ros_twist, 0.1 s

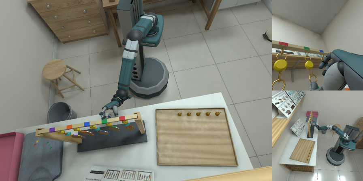R 5 -825 1131, 38 -92 9, -66 -20 73, 26, tips 16 18 107, 16 75 107, 6 44 74. Base. Camera 249 -938 1908, -18 37 -91, 97 22 -10

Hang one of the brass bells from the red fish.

twist: {linear: {x: -0.033, y: 0.076, z: 0.000}, angular: {x: 0.00, y: 0.00, z: 0.00}}
gripper: {position: 0.026}
thumb: {thumb_x: 0.000, thumb_y: 0.000, thumb_z: 0.000}
index: {index_x: 0.000, index_y: 0.000, index_z: 0.000}
middle: {middle_x: 0.000, middle_y: 0.000, middle_z: 0.000}
cmd_vel: {linear: {x: 0.000, y: 0.000}, angular: {z: 0.00}}
